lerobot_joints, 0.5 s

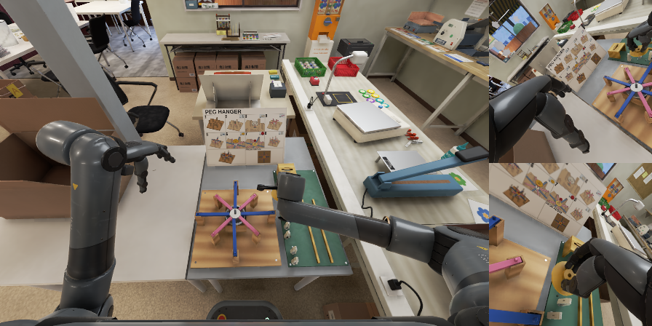R joints 31 50 -68 110 9 -72 90, 532 -145 126, 0 -1 -100, 97 -23 0, 22, tips 17 27 123, 25 65 124, 6 66 124, -13 41 61. L joints 6 20 3 140 31 -106 2, 459 253 342, -1 1 -100, -94 34 1, 96, tips 17 13 122, 29 -106 123, 6 -107 125, -18 -107 121. Torso joints 749. Base. Head 0 49. Camera 128 0 758, 66 0 -75, 0 -100 0
{"right_j1.pos": 31.3, "right_j2.pos": 49.6, "right_j3.pos": -67.9, "right_j4.pos": 109.7, "right_j5.pos": 9.2, "right_j6.pos": -72.5, "right_j7.pos": 89.6, "right_grip.pos": 23, "right_thumb_x.pos": 16.8, "right_thumb_y.pos": 27.5, "right_thumb_z.pos": 123.2, "right_index_x.pos": 25.2, "right_index_y.pos": 65.4, "right_index_z.pos": 124.2, "right_middle_x.pos": 5.6, "right_middle_y.pos": 66.2, "right_middle_z.pos": 124.1, "right_ring_x.pos": -13.3, "right_ring_y.pos": 41.4, "right_ring_z.pos": 60.8, "left_j1.pos": 5.7, "left_j2.pos": 19.8, "left_j3.pos": 3.4, "left_j4.pos": 140.1, "left_j5.pos": 30.6, "left_j6.pos": -106.1, "left_j7.pos": 2.2, "left_grip.pos": 100, "left_thumb_x.pos": 16.9, "left_thumb_y.pos": 12.6, "left_thumb_z.pos": 122.0, "left_index_x.pos": 29.1, "left_index_y.pos": -106.0, "left_index_z.pos": 123.5, "left_middle_x.pos": 5.6, "left_middle_y.pos": -106.9, "left_middle_z.pos": 124.6, "left_ring_x.pos": -18.0, "left_ring_y.pos": -107.0, "left_ring_z.pos": 121.0, "t1.pos": 748.9, "forward.pos": 0.0, "left.pos": 0.0, "turn_left.pos": 0.0, "pan.pos": -0.1, "tilt.pos": 48.6}

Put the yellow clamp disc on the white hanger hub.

{"right_j1.pos": 36.4, "right_j2.pos": 36.6, "right_j3.pos": -74.8, "right_j4.pos": 114.5, "right_j5.pos": 6.5, "right_j6.pos": -82.5, "right_j7.pos": 86.5, "right_grip.pos": 8, "right_thumb_x.pos": 17.3, "right_thumb_y.pos": 31.0, "right_thumb_z.pos": 122.6, "right_index_x.pos": 25.3, "right_index_y.pos": 63.5, "right_index_z.pos": 123.8, "right_middle_x.pos": 5.6, "right_middle_y.pos": 64.5, "right_middle_z.pos": 123.6, "right_ring_x.pos": -13.2, "right_ring_y.pos": 41.4, "right_ring_z.pos": 61.1, "left_j1.pos": 5.6, "left_j2.pos": 19.7, "left_j3.pos": 3.4, "left_j4.pos": 140.0, "left_j5.pos": 30.5, "left_j6.pos": -106.0, "left_j7.pos": 2.1, "left_grip.pos": 100, "left_thumb_x.pos": 16.8, "left_thumb_y.pos": 12.6, "left_thumb_z.pos": 122.0, "left_index_x.pos": 29.1, "left_index_y.pos": -106.0, "left_index_z.pos": 123.5, "left_middle_x.pos": 5.6, "left_middle_y.pos": -106.9, "left_middle_z.pos": 124.6, "left_ring_x.pos": -18.0, "left_ring_y.pos": -107.0, "left_ring_z.pos": 121.0, "t1.pos": 749.5, "forward.pos": 0.0, "left.pos": 0.0, "turn_left.pos": 0.0, "pan.pos": -0.1, "tilt.pos": 48.6}
